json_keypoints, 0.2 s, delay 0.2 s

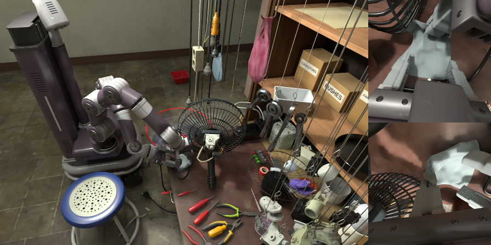R 465 -354 73, 45 24 -86, -89 12 -43, 2. L 409 -343 33, 90 -16 -41, -18 -98 -1, 68. Camera 280 -1108 915, 16 75 -64, 98 -20 0
{"right": {"points": [411.2, -382.8, 175.8, 475.1, -355.0, 77.5, 455.3, -352.2, 67.9]}, "left": {"points": [301.6, -322.9, 81.6, 401.4, -385.9, 32.5, 417.5, -299.2, 33.3]}}

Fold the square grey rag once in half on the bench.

{"right": {"points": [411.2, -382.7, 175.9, 476.3, -355.1, 78.2, 454.0, -352.1, 67.3]}, "left": {"points": [301.5, -322.7, 81.4, 401.4, -385.7, 32.3, 417.5, -299.0, 33.1]}}
